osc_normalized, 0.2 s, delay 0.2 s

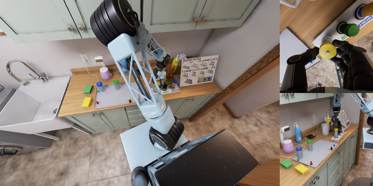R 493 -234 1044, -1 -1 -100, -82 -57 1, 50, tips 0 -33 176, 30 27 177, 0 40 179, -30 26 176. Camera 7 173 1733, 53 -24 -81, -41 -91 0

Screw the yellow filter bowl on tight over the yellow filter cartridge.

[-0.004, -0.011, -0.001, 0.005, 0.006, -0.367, 0.54, 0.000, 0.000, 0.000, 0.000, 0.000, 0.000, 0.000, 0.000, 0.000, 0.000, 0.000, 0.000]
